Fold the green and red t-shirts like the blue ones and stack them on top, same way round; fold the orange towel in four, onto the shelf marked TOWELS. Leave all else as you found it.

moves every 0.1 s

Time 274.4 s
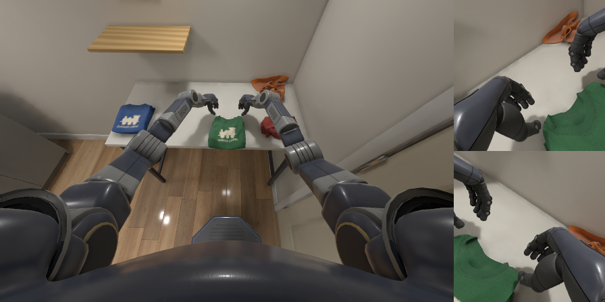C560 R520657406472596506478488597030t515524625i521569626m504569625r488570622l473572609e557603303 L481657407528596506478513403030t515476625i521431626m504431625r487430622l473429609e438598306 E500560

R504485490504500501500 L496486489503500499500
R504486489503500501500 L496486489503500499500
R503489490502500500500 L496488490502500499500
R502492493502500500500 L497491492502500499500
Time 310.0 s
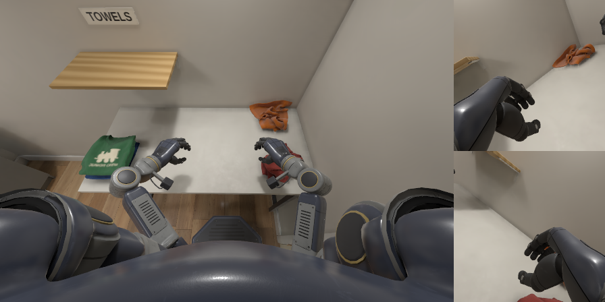C560 R531632324471589534472458586028t515525625i521569625m504568625r487569621l472571609e538623214 L457632323529589534472542414029t515475624i521431626m504432625r487431622l472429610e475623228 E500560

B502490500
hold
hold
hold
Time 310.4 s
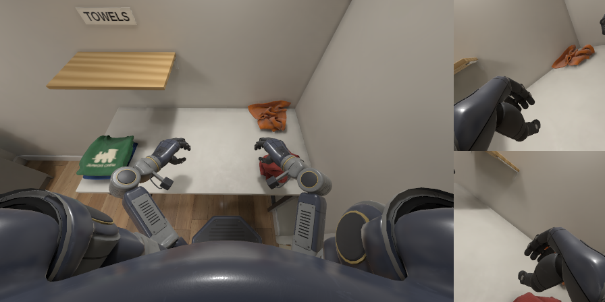C560 R531632324471589534472458586028t515525625i521569625m504568625r487569621l472571609e540623214 L457632323529589534472542414029t515475624i521431626m504432625r487431622l472429610e478623228 E500560

hold
hold
R503500498499501500500 L505499502499502501500
R504500495499502499500 L509500506499504502500
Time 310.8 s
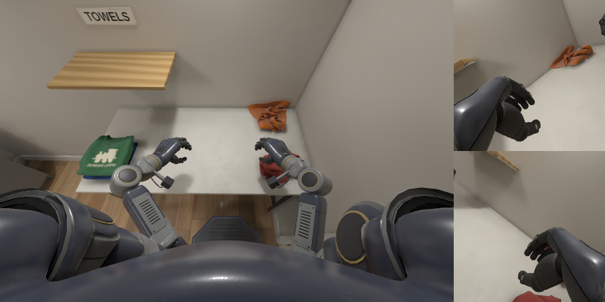C560 R532632323471590534473458587028t515525625i521569625m504568625r487569621l472571609e539623214 L458632323529590533470541414029t515475624i521431626m504432625r487431622l472429610e476623228 E500560

R507499492497503498500 L515500511498507503500
R511500489496504498500 L522500516497511504500
R514500487495505497500 L529500521496514506500
R516501485494506496500 L533501522495516507500
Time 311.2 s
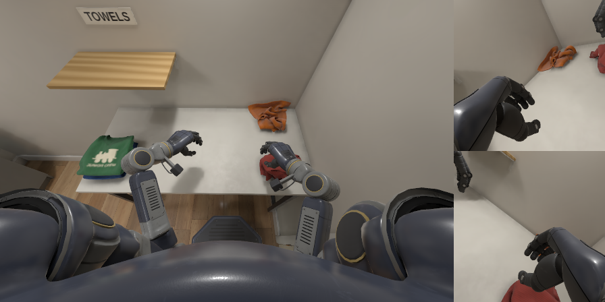C560 R537632319477593530477465591028t515525625i521569625m504568625r487569621l472571609e538622212 L469632331527593523452534419029t515475624i521431626m504432625r487431622l472429610e461629233 E500560

R517501485493506496500 L535502520494516507500
R518501486493506497500 L535502517494516507500
R518502487493506497500 L536502513495516506500
R518503487494506496500 L537502509496517506500
